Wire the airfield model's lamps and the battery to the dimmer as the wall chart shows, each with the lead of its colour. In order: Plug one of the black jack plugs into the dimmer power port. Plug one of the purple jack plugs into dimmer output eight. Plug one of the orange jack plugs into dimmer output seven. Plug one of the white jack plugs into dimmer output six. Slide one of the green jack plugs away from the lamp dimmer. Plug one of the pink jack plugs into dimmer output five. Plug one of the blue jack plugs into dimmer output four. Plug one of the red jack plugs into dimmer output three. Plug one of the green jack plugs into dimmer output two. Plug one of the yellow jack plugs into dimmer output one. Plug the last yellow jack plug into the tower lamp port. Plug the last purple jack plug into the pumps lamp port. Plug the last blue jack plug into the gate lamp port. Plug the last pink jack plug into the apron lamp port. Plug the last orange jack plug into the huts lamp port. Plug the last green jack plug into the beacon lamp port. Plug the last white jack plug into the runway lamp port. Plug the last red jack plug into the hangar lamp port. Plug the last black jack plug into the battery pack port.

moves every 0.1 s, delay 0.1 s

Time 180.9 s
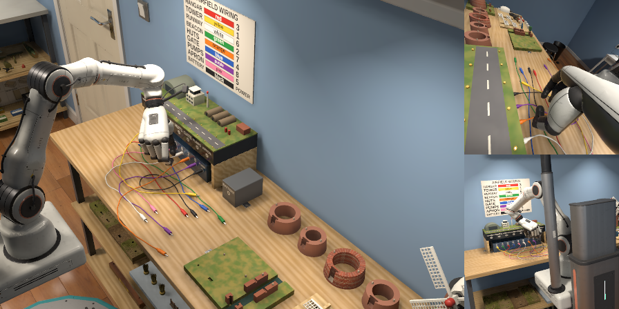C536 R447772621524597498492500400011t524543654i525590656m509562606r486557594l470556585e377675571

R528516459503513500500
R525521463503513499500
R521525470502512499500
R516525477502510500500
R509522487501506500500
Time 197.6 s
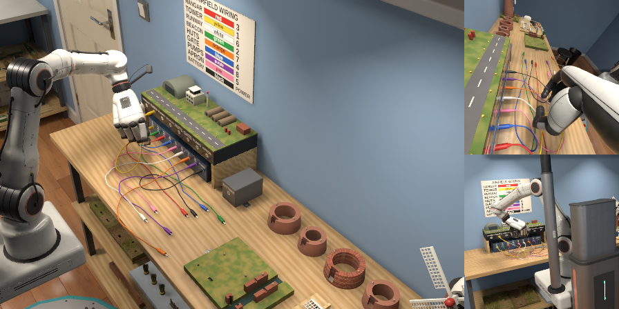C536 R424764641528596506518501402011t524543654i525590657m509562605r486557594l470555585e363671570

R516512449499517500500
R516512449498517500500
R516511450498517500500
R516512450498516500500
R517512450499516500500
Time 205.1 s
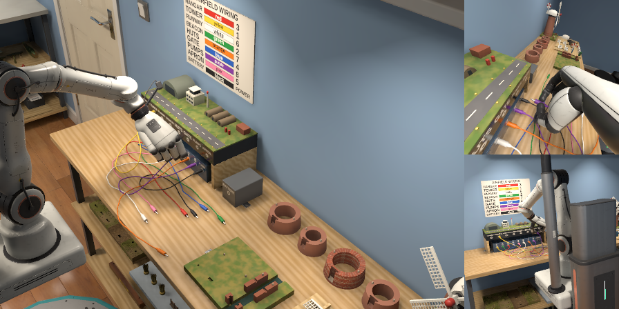C536 R454764614530593522559500419000t525552655i526577657m509564589r486561579l469559572e357663544

R508501502498500503500r500500501l501500501
R515500506496500505500
R519501509495500507500
R519501509496500507500
R514501507t501506497i501495497r500500499
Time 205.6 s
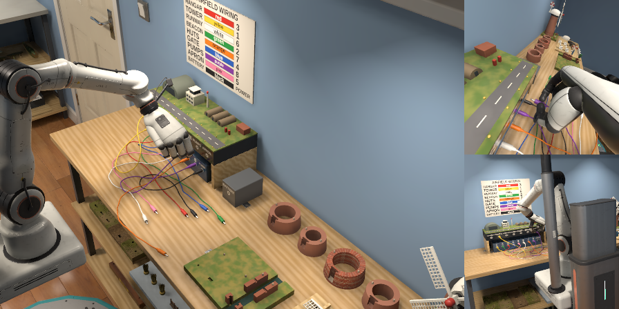C536 R459763617523596517559500419000t525552655i526577657m509564590r486561581l469559573e363664549

R509501504t501507497i501494497l500500499
R506501502500499499500t501508496i501493496m500500499
R505501501t501505498i501495498
R503502500500500500500i501496498
R503502499m500500501l501500501
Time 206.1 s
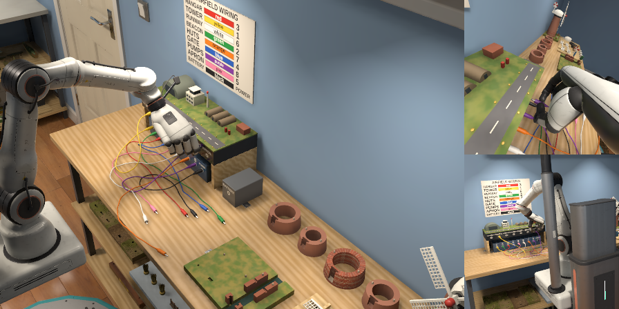C536 R463763620522596516559500420000t525552655i526577657m509564589r486561580l469559572e367666554

R502501499
Ri500496498
Rt501506497i501495497
Rt501505498i501496498
hold
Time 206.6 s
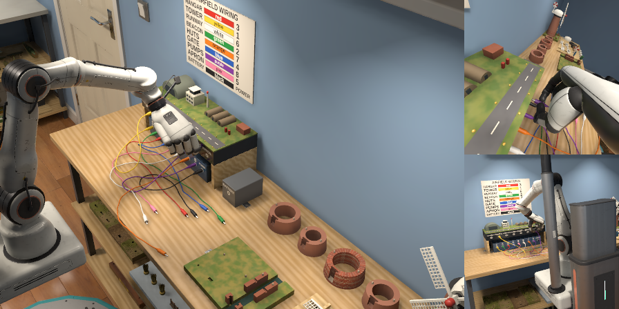C536 R463763620522596516559500419000t525552655i527577657m509564590r486561580l469559573e367666554

Ri500496498
R502502500t501507497i501493497m500500501r500500501
R504502501t501509496i501491496r499500500
Rt502511495i502490495m500500499
R504501501t502513494i502489494
R504501501t503514493i503487492l500500499
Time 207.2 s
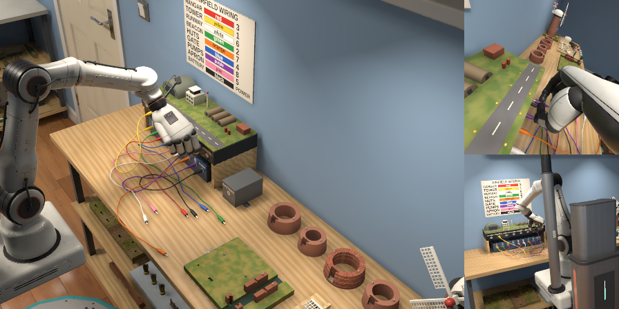C536 R464763620522596516559500419000t524552655i526577657m509564591r486561580l469559573e368666554

R504502501t503516492i503485491r500501499
R504502501t503518491i503483490
R506501504t503519490i501481488
R506501505
R506502503
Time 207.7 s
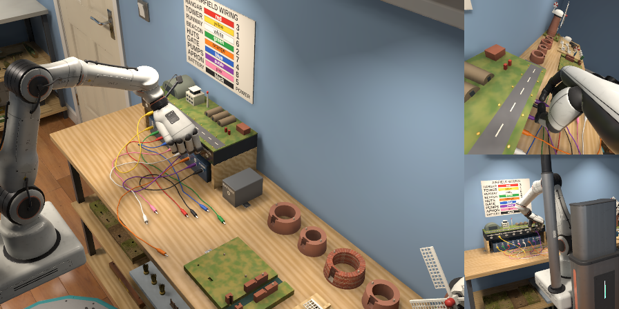C536 R465763621522596516559500419000t523553655i526577657m509564589r485561580l468559572e369667555

R507501503
R507501503
R506502503
hold
hold
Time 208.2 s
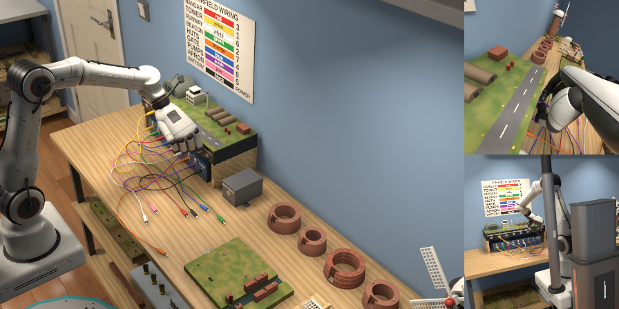C536 R466763622522596516559500419000t522553655i526577657m509564589r485561580l468559572e369667556

R501502499t505514493i503487492
R499502497t502504498i501496498
R499502497t500499500i500501500
Rt499499500
R500502498t499498500i499502500
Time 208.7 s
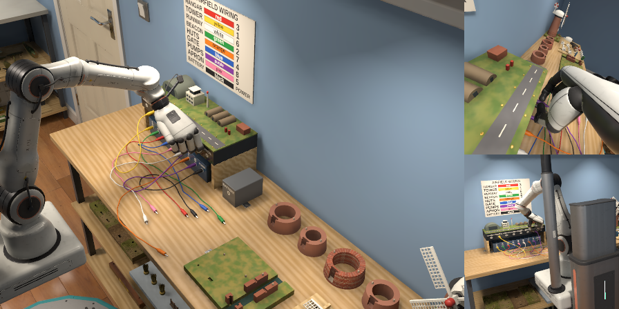C536 R466763622522596516559500419000t524552655i527578658m509564589r485561580l468559572e369667556

Rt499497500i499502500
Rt500493500i499508499m500499503r500499502l500499502
Rt501491500i499513499m500499508r500497505l501498505
Rt501495500i499509499m500499508r500497509l502496506
Rt501499500i500503500m499500509r500499506l501498507
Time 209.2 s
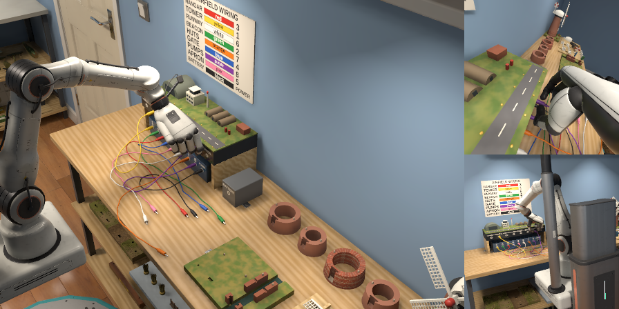C536 R465763622522596516559500419006t523547655i525584657m509563591r486561581l468559573e369667556

Ri500499500m499499508r500500505
R496496495500501501500t500498500i499502500r500500503l501500505
R490490490500502501500i499502500m500500503r500500503l501500502
R490483482500506500500r500500503l501500502
R494480474500511500500m500500501r500499502
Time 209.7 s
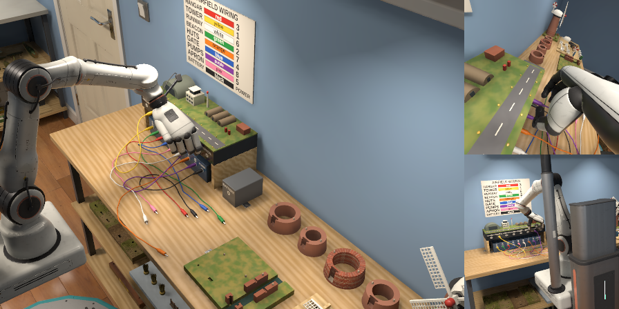C536 R463761620522596515558500418014t524542655i524592657m509561604r486558591l470556583e367666554

R503480467500515500500m500500501l500500501
R513484462500516500500r500499501
R520492460500517500500
R521501459499517500500
R519516463499517500500
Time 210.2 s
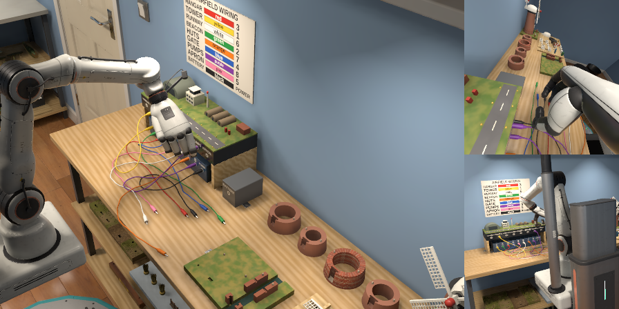C536 R465751602526596511535501406015t524541655i524593657m509562605r486557593l469556584e365665549

R517530468499518500500
R513540476499518500500
R510544481499517499500
R508545484499517499500
R507545485499517500500
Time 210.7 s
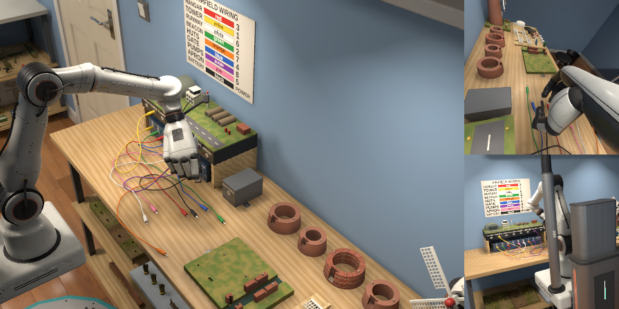C536 R473766587529596501503501400015t524541655i524593657m509562605r486557594l469556584e377669554

R506543488499515500500
R505536491499512499500
R503529494500509499500
R502520497501505500500
R500512498
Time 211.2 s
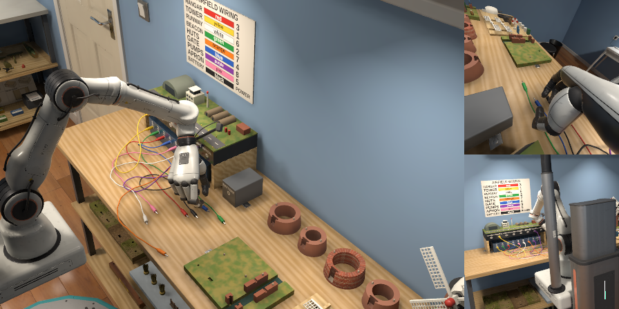C536 R476786581530595492477500403015t524541655i524593657m509562605r486557594l469556584e391678561

R500506499500501500500
hold
R501501499
hold
hold
R500503496500498501500t501504500i501496500
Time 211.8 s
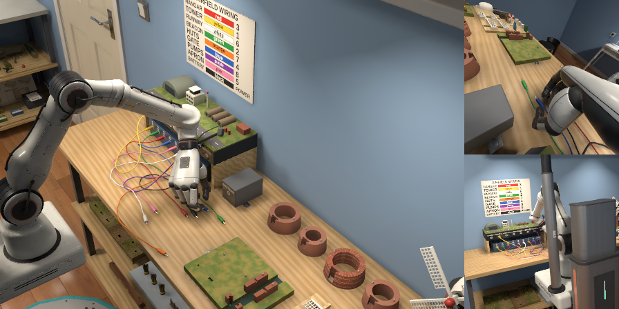C536 R476789580529595492474500403015t524541655i524593657m509562605r486557594l469556584e393679562

R500505493501497502500t501505500i501495500
R500509494i500495500
R501511498t500502500i500495500
R500510500t500502500i501495500
R500506499t500502500i501494500
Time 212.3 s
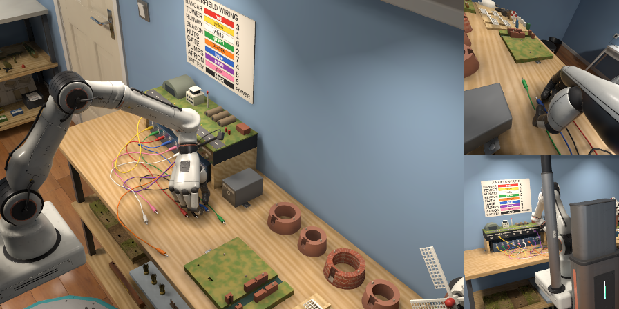C536 R476792579528596494477500403008t525546655i525588657m509562605r486557594l469556584e393679562

R500503499t500503500i501494500
Rt499504500i500494500
Ri500494500
Rt500502499i500497498
Rt501508496i502491495m500500497r500500497l501500498
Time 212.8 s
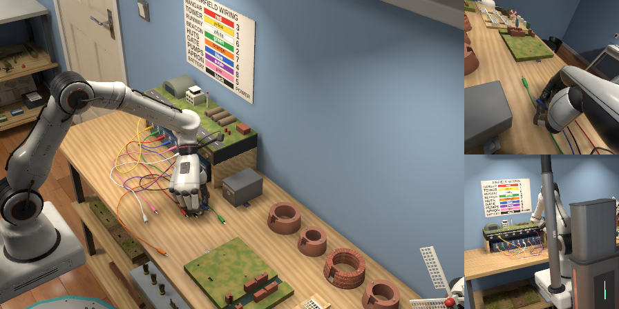C536 R476793579528596493477500403000t524549655i526580658m509561605r486557594l469556584e393680562

Rt502513494i503487493m500500495r500500496l501501496
Rt501510496i502490495r500500496
Rt501510496m500500495r500500496l501501496
R501501499t501511495i501490494m500500496r500500496l501501497
R501497499m500500496r500501496l501501497
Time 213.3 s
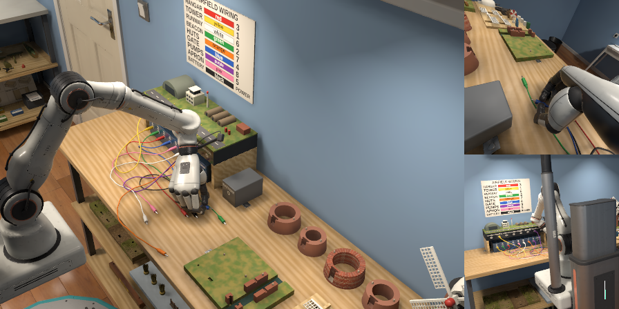C536 R476793579528596493477500403000t524551654i527577656m509562599r486557589l470557580e393680562

R500491499500499500500t501509496i501491495m500500496r500501496l500501497
R499483500500497500500t501505498i501495498m500500496r500501496l500501497
R498476501499494499500t501503498i501496498m500500496r500501496l500501497
R496469505499491499500t501504498m500501496l500501497
R493464509499488499500t501505498i501495497r499502498
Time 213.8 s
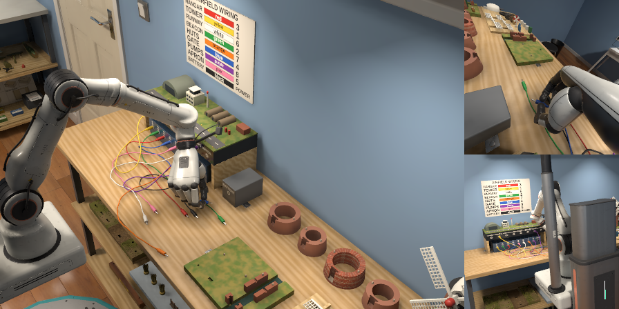C536 R475786579529595494482500402000t524551654i526577657m509562592r486558582l470559574e389676560

R489460513498486499500t501506498i501494497m500502498r499502498
R487458516498485499500t501507497
R485460519499485499500i501493496r500502499
R482464522499485499500t501508496i501492495
R478472527499485499500
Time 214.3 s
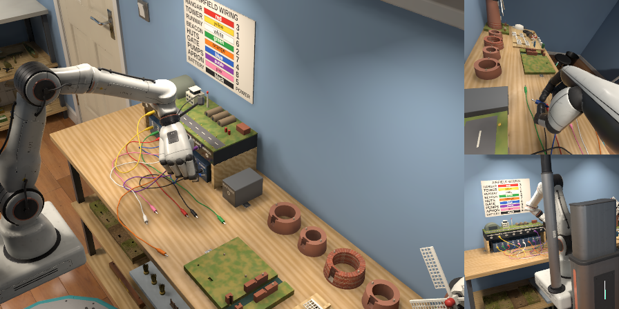C536 R469763588532595500508497400000t524551654i526577657m509564589r486560580l469559572e373667553

R474481533499484498500
R472492536499484498500
R471501536500484499500
R472508536500484499500
R472513536500484499500
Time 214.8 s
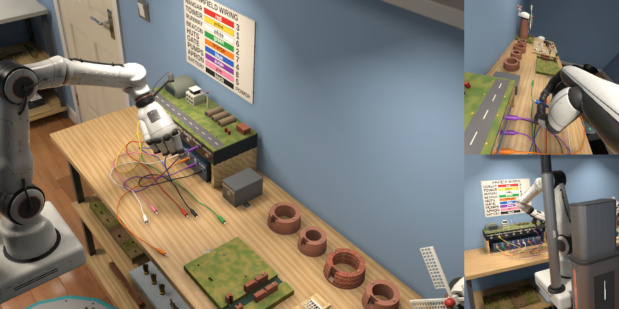C536 R455754607535593508537494407000t524551654i526577656m509564589r486561580l469559572e360663548

R478516532501486499500
R486517527501488499500
R497517518501492500500
R504515511501495501500
R506510504501497501500
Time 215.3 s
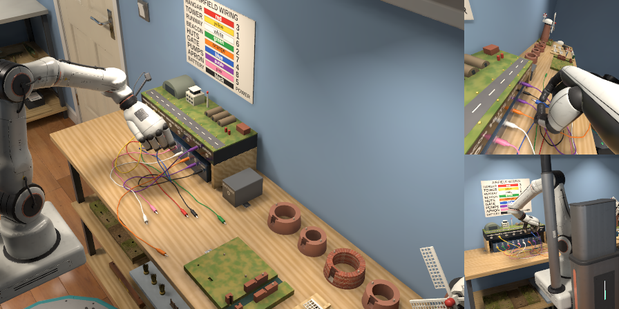C536 R444760624535593515557492418000t524551654i526577656m509564589r486561580l469559572e358663550

hold
Rt501507497i501493496
Rt501504499i501496498
Rt501503499
hold
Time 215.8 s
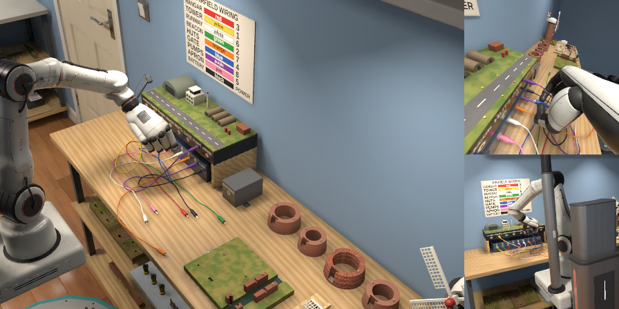C536 R445763626534593517559493420000t524551654i526577656m509564589r486561580l469559572e359664551

R502501498t500503499m500500501
R503501497
hold
hold
Rt501504498m500500499
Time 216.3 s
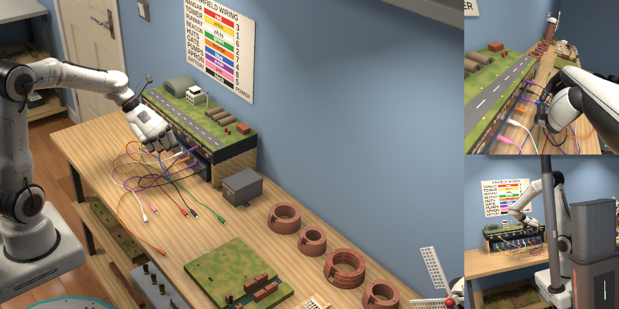C536 R446763626534593517559493420000t524551654i527577656m509564590r486561580l469559572e359664550

Rt501505498i501495497
R504501500499500501500i501494497
R510501504498501502500
R515501508497502504500
R518502511497502505500
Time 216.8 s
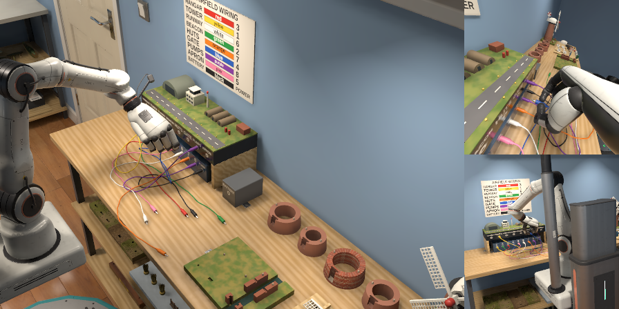C536 R447763627533593516559493420000t524551654i527577657m509564589r486561580l469559572e360664552

R517502510497501504500t501506498
R513501507t501507497i501493496
R508500503500500501500t501508497i501492496
R505501501
R504501500t501506498i502493497
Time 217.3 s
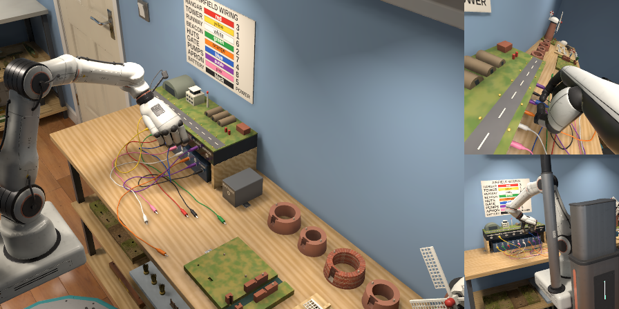C536 R454763631527596511558493419000t524551655i526577657m509564589r486561580l469559572e366668560

R504501500t500504498i501495497
hold
R502501499m500500501
Rr500499500
hold
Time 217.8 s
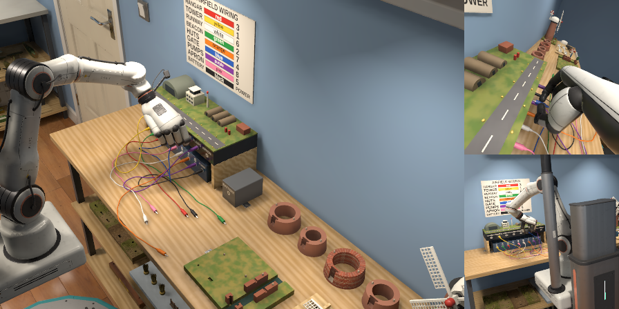C536 R455763632527596511558493419000t523551655i526577657m509564589r486561580l469559572e367668561

hold
R503501500t501505498m500500501r499500501l500500501
R504502501t502508497i502492496
R504502501t502510496i502490494r500501500
R504501500t502512495i502488493m500500499l501500499
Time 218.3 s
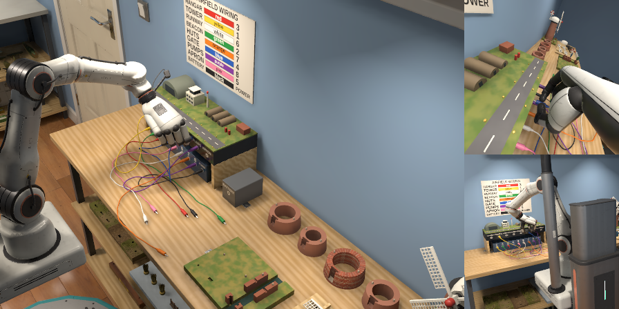C536 R455763633527596511557493418000t523551654i527577657m509564590r485560581l469559573e367668561

R504501501t503513494i503486492r500501499
R505501501t503515493i503484491
R505501502t503516492i502482489
R506500504t504518491i499481487r500500499
R506501504
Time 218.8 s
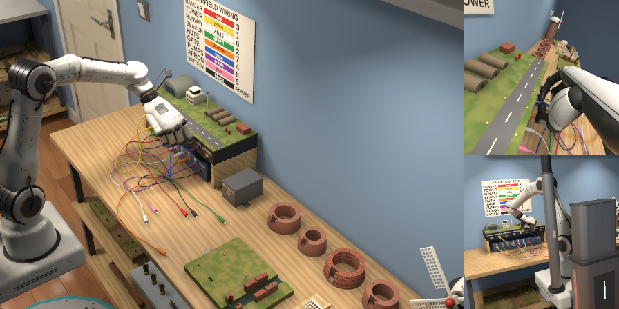C536 R457763633527596511557493418000t521553654i528577658m509564589r486561580l469559572e368669562

R506502503
R506501503
R507501503
hold
hold
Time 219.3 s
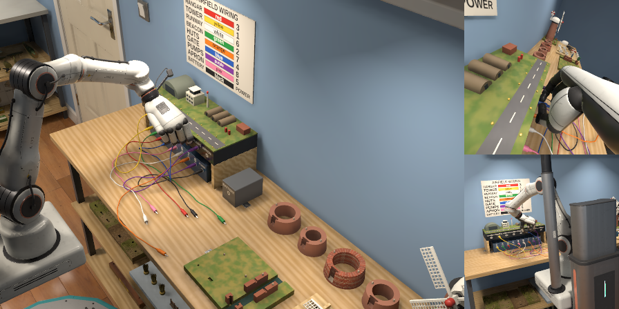C536 R458763635527595511557493418000t520553654i526577657m509564589r486561579l469559572e369669563

hold
R501501498t506513494i503485491
R498501496t502505498i501495497
Rt499500500i500501500
Rt499499500
